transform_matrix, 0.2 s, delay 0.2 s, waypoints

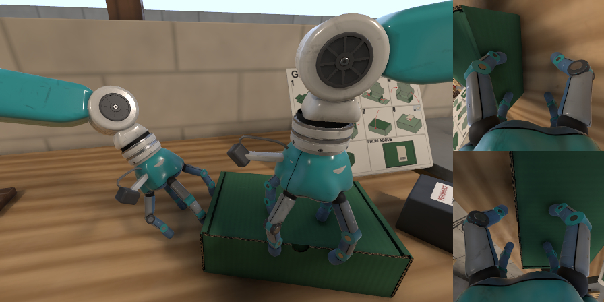R 404 -59 852, 1 0 -100, 69 -73 1, 85, tips 0 -49 123, 49 0 123, 0 49 123, -49 0 123. L 478 118 803, -1 -54 -84, -70 61 -38, 90, tips 0 52 124, 52 0 123, 0 -52 123, -52 0 123. Base. Head 7 25. Camera 168 12 1074, 90 12 -42, 13 -99 0
right matrix: 0.727 0.686 0.015 0.404 0.686 -0.727 0.002 -0.059 0.012 0.009 -1.000 0.852; gripper: 0.085; thumb: 0.000 -0.049 0.123; index: 0.049 0.000 0.123; middle: 0.000 0.049 0.123; ring: -0.049 0.000 0.123
left matrix: -0.716 -0.698 -0.012 0.478 -0.584 0.608 -0.538 0.118 0.383 -0.379 -0.843 0.803; gripper: 0.090; thumb: 0.000 0.052 0.124; index: 0.052 0.000 0.123; middle: 0.000 -0.052 0.123; ring: -0.052 0.000 0.123
base: 0.000 0.000 0.000
head: 0.128 0.437

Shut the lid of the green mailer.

right matrix: 0.726 0.687 0.003 0.404 0.687 -0.726 0.000 -0.059 0.002 0.002 -1.000 0.872; gripper: 0.076; thumb: 0.000 -0.041 0.124; index: 0.042 0.000 0.123; middle: 0.000 0.042 0.123; ring: -0.041 0.000 0.123
left matrix: -0.717 -0.697 -0.010 0.477 -0.583 0.607 -0.541 0.127 0.383 -0.381 -0.841 0.813; gripper: 0.081; thumb: 0.000 0.044 0.124; index: 0.045 0.000 0.123; middle: 0.000 -0.045 0.123; ring: -0.044 0.000 0.123
base: 0.000 0.000 -0.001
head: 0.128 0.439
